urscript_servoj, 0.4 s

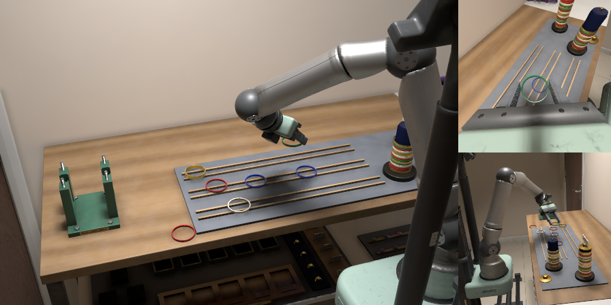R joints -25 18 26 107 -50 84 -53, 435 197 148, 35 -64 -69, -85 -52 5, 59. Torso joints 441. Camera -667 688 856, 81 -23 -53, -29 -96 -2
servoj([-0.4403, 0.3064, 0.4515, 1.8680, -0.8725, 1.4681, -0.9316])
rq_move(118)
set_torso([0.441])

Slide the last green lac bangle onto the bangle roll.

servoj([-0.3074, 0.1155, 0.3778, 2.0099, -0.7902, 1.4302, -0.9827])
rq_move(132)
